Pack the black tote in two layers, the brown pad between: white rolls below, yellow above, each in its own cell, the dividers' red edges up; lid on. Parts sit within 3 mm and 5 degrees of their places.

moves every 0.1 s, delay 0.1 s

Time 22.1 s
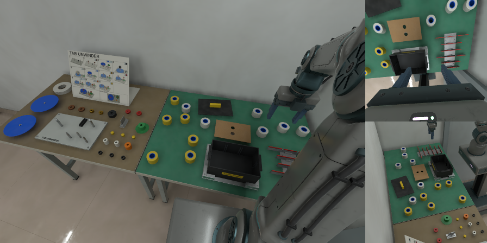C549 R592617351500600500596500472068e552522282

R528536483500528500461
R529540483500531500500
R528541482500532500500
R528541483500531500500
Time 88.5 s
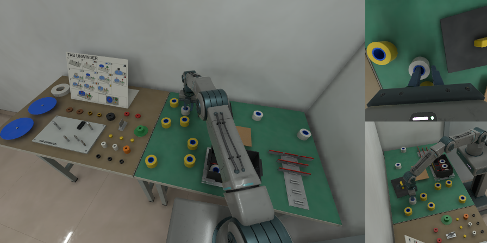C549 R510685433500600500597500477027e524596352

hold
R500500500500500500497
hold
R501500500500500500497
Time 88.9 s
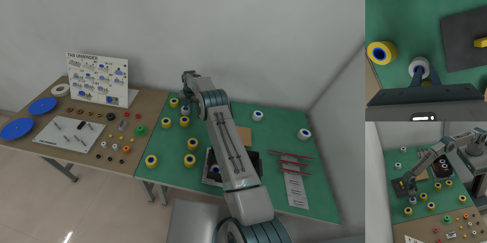C549 R510685433500600500597500477020e524596352

hold
hold
R500500500500500500496
hold
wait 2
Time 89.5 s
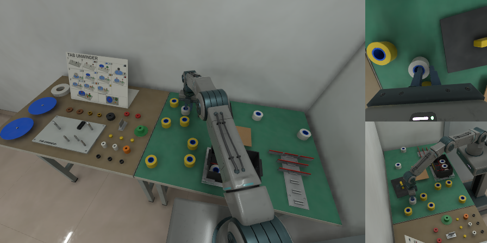C549 R510685433500600500597500477019e525596352

R500500500500500500509
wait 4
R500490500
R500479499
R502467495
R505462488
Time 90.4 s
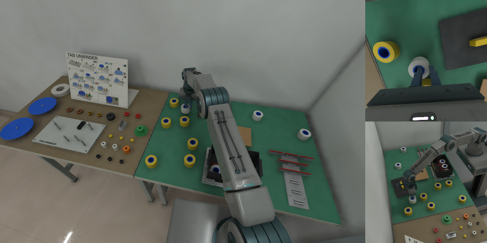C549 R510679433500600500597500477019e525593351

R512466474
R518474459
R523480449
R524484445
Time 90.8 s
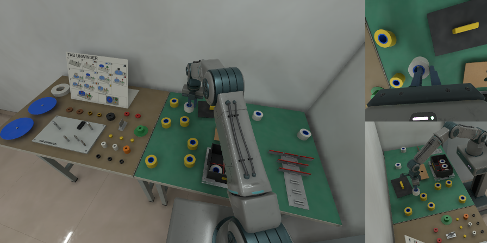C549 R516666420500600501597500477019e527571344

R525488443
R525489443
R526490443
R525490443
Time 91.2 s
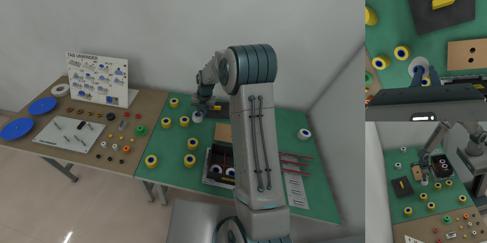C549 R526660395500600501597500477019e533549329

R525490444
R525490444
R524491447
R522493452
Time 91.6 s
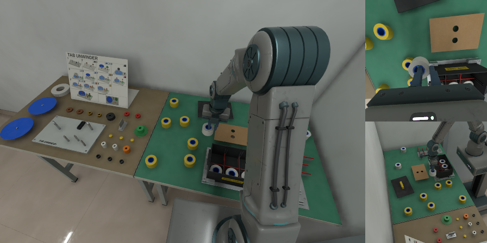C549 R537656371500600501597500477019e539535313

R519496459
R516498464
R513502471
R510505478
